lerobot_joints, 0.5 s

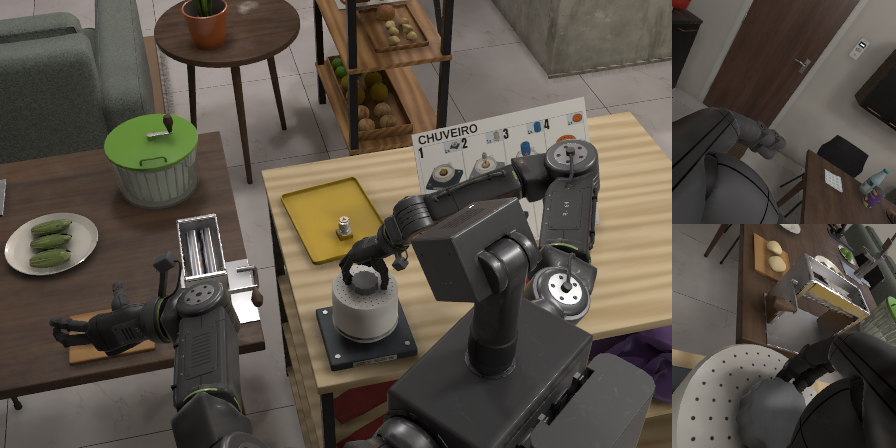R joints 110 69 -119 127 64 -49 46, 465 -223 160, -2 -1 -100, 93 38 -2, 58, tips 12 4 104, 20 75 106, 5 74 105, -8 34 55, -18 33 50. L joints 0 133 22 127 -120 69 -1, 513 324 502, 94 -14 -30, -12 -99 9, 81, tips 13 11 103, 20 -89 104, 5 -89 105, -8 -34 56, -18 -33 50. Torso joints 711. Base. Camera -342 722 1412, 51 -55 -66, -75 -66 -3
{"right_j1.pos": 110.1, "right_j2.pos": 69.1, "right_j3.pos": -119.4, "right_j4.pos": 126.9, "right_j5.pos": 63.9, "right_j6.pos": -49.5, "right_j7.pos": 45.8, "right_grip.pos": 72, "right_thumb_x.pos": 12.2, "right_thumb_y.pos": 3.8, "right_thumb_z.pos": 104.3, "right_index_x.pos": 20.1, "right_index_y.pos": 74.6, "right_index_z.pos": 105.5, "right_middle_x.pos": 5.2, "right_middle_y.pos": 74.1, "right_middle_z.pos": 105.3, "right_ring_x.pos": -8.0, "right_ring_y.pos": 34.5, "right_ring_z.pos": 54.7, "right_little_x.pos": -17.6, "right_little_y.pos": 32.5, "right_little_z.pos": 49.7, "left_j1.pos": -0.1, "left_j2.pos": 133.3, "left_j3.pos": 21.8, "left_j4.pos": 126.8, "left_j5.pos": -119.6, "left_j6.pos": 69.0, "left_j7.pos": -0.6, "left_grip.pos": 100, "left_thumb_x.pos": 12.7, "left_thumb_y.pos": 10.6, "left_thumb_z.pos": 103.2, "left_index_x.pos": 19.7, "left_index_y.pos": -89.0, "left_index_z.pos": 104.3, "left_middle_x.pos": 5.5, "left_middle_y.pos": -89.5, "left_middle_z.pos": 105.3, "left_ring_x.pos": -8.3, "left_ring_y.pos": -33.6, "left_ring_z.pos": 55.9, "left_little_x.pos": -17.8, "left_little_y.pos": -32.7, "left_little_z.pos": 49.9, "t1.pos": 710.8, "forward.pos": 0.0, "left.pos": 0.0, "turn_left.pos": 0.0}

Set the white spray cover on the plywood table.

{"right_j1.pos": 115.5, "right_j2.pos": 48.3, "right_j3.pos": -126.0, "right_j4.pos": 128.0, "right_j5.pos": 59.0, "right_j6.pos": -83.0, "right_j7.pos": 119.2, "right_grip.pos": 71, "right_thumb_x.pos": 12.2, "right_thumb_y.pos": 3.8, "right_thumb_z.pos": 104.3, "right_index_x.pos": 20.3, "right_index_y.pos": 74.9, "right_index_z.pos": 105.5, "right_middle_x.pos": 5.0, "right_middle_y.pos": 74.1, "right_middle_z.pos": 105.3, "right_ring_x.pos": -8.0, "right_ring_y.pos": 33.5, "right_ring_z.pos": 55.6, "right_little_x.pos": -17.4, "right_little_y.pos": 32.6, "right_little_z.pos": 49.7, "left_j1.pos": 0.1, "left_j2.pos": 133.3, "left_j3.pos": 21.9, "left_j4.pos": 126.8, "left_j5.pos": -119.4, "left_j6.pos": 69.0, "left_j7.pos": -0.7, "left_grip.pos": 100, "left_thumb_x.pos": 12.6, "left_thumb_y.pos": 10.3, "left_thumb_z.pos": 103.3, "left_index_x.pos": 19.8, "left_index_y.pos": -89.0, "left_index_z.pos": 104.3, "left_middle_x.pos": 5.5, "left_middle_y.pos": -89.5, "left_middle_z.pos": 105.3, "left_ring_x.pos": -8.3, "left_ring_y.pos": -33.8, "left_ring_z.pos": 55.9, "left_little_x.pos": -17.7, "left_little_y.pos": -32.7, "left_little_z.pos": 49.8, "t1.pos": 709.9, "forward.pos": 0.0, "left.pos": 0.1, "turn_left.pos": 0.0}
